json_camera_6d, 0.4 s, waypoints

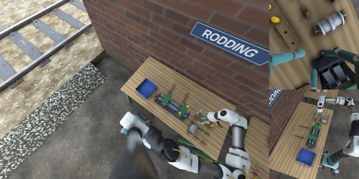R 664 291 917, -4 36 93, -99 -14 1, 51, tips 0 -31 199, 28 16 200, -28 16 200. Base. Camera 1119, -1 -36 -93
{"arm": {"position": [0.664, 0.291, 0.917], "rotation": [-0.132, 0.924, -0.359, -0.991, -0.137, 0.012], "gripper": 0.051, "thumb": [0.000, -0.031, 0.199], "index": [0.028, 0.016, 0.200], "middle": [-0.028, 0.016, 0.200]}, "base": [0.000, 0.000, 0.000]}

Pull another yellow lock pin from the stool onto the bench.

{"arm": {"position": [0.501, 0.233, 0.892], "rotation": [-0.132, 0.923, -0.362, -0.990, -0.144, -0.006], "gripper": 0.051, "thumb": [0.000, -0.031, 0.199], "index": [0.028, 0.016, 0.199], "middle": [-0.028, 0.016, 0.200]}, "base": [0.000, 0.000, 0.000]}
